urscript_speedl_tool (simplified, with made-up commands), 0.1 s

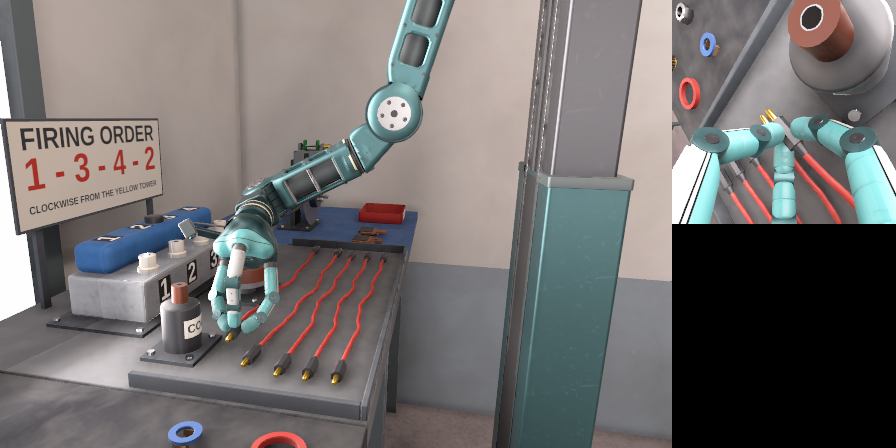R -136 284 623, -5 79 -61, 5 61 79, 10, tips 0 -9 149, 14 8 152, -14 8 152. Base. Camera 1130, 0 22 98, 100 -2 0

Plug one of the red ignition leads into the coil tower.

speedl(in_tool([-0.070, -0.018, -0.074, -0.64, 0.07, -0.07]), a=5)
rq_move(255)
set_thumb([0.000, 0.000, 0.000])
set_index([0.000, 0.000, 0.000])
set_middle([0.000, 0.000, 0.000])
set_base([0.000, 0.000, 0.00])
